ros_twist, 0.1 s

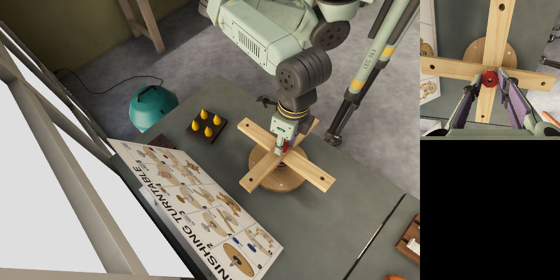R 614 147 127, 0 -1 -100, -99 -16 0, 31. Base. Camera 914 292 661, -27 -47 -84, -73 67 -14

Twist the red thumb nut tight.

twist: {linear: {x: 0.000, y: 0.000, z: 0.000}, angular: {x: 0.00, y: 0.00, z: -0.10}}
gripper: {position: 0.021}
cmd_vel: {linear: {x: 0.000, y: 0.000}, angular: {z: 0.00}}
